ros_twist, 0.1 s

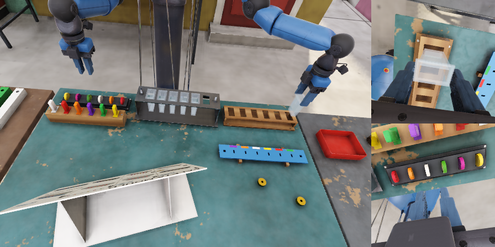R 401 -272 181, 0 0 -100, -2 -100 0, 24. L 430 578 157, 0 0 -100, 100 0 0, 55. Base. Camera 1032 87 692, -62 4 -78, -3 100 8

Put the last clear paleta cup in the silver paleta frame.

right_twist: {linear: {x: 0.000, y: 0.000, z: 0.000}, angular: {x: 0.00, y: 0.00, z: 0.00}}
right_gripper: {position: 0.024}
left_twist: {linear: {x: 0.017, y: -0.118, z: 0.125}, angular: {x: 0.00, y: 0.00, z: 0.00}}
left_gripper: {position: 0.051}
cmd_vel: {linear: {x: 0.000, y: 0.000}, angular: {z: 0.00}}
